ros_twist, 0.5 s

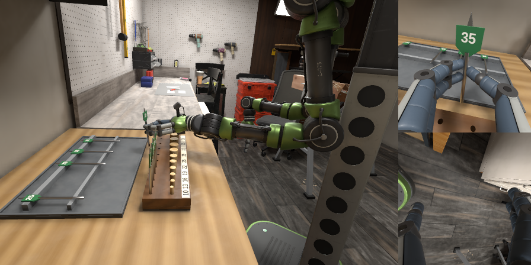R 416 -230 691, 37 -5 -93, 84 -41 36, 126, tips 0 -75 146, 12 74 147, -12 74 147. L 506 387 902, 67 73 -14, 74 -67 3, 2, tips 0 11 145, 12 -9 147, -12 -9 146. Base. Camera -89 927 1177, 53 -78 -34, -81 -58 6

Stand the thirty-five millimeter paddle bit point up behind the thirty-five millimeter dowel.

right_twist: {linear: {x: 0.000, y: 0.000, z: 0.000}, angular: {x: 0.00, y: 0.00, z: 0.00}}
right_gripper: {position: 0.126}
right_thumb: {thumb_x: 0.000, thumb_y: 0.000, thumb_z: 0.000}
right_index: {index_x: 0.000, index_y: 0.000, index_z: 0.000}
right_middle: {middle_x: 0.000, middle_y: 0.000, middle_z: 0.000}
left_twist: {linear: {x: -0.022, y: -0.069, z: 0.038}, angular: {x: 0.11, y: -0.05, z: 0.19}}
left_gripper: {position: 0.000}
left_thumb: {thumb_x: 0.000, thumb_y: 0.000, thumb_z: 0.000}
left_index: {index_x: 0.000, index_y: 0.000, index_z: 0.000}
left_middle: {middle_x: 0.000, middle_y: 0.000, middle_z: 0.000}
cmd_vel: {linear: {x: 0.000, y: 0.000}, angular: {z: 0.000}}
